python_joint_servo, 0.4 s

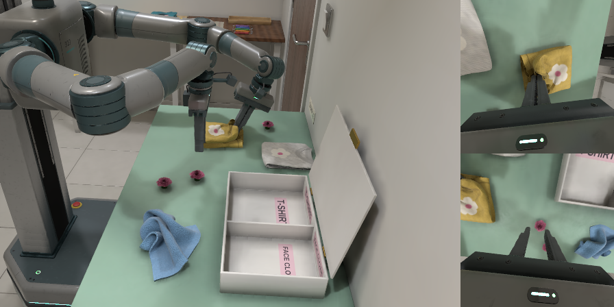R joints 98 47 -93 114 -84 90 -112, 550 -231 123, 0 0 -100, -1 -100 0, 39. L joints 86 5 -93 53 107 -100 -37, 649 14 36, -40 0 -92, -91 -7 40, 3. Torso joints 602. Base. Camera 659 -1222 723, -2 84 -54, 100 4 4
right.servo_j([1.712, 0.814, -1.627, 1.990, -1.466, 1.571, -1.962])
right.gripper.move(0.039)
left.servo_j([1.506, 0.087, -1.629, 0.924, 1.865, -1.748, -0.642])
left.gripper.move(0.003)
torso.move(0.602)
base.move(0.000, 0.000, 0.000)

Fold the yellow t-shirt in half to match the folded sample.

right.servo_j([1.712, 0.814, -1.627, 1.991, -1.466, 1.571, -1.961])
left.servo_j([1.528, 0.150, -1.633, 1.105, 1.801, -1.654, -0.539])
left.gripper.move(0.020)
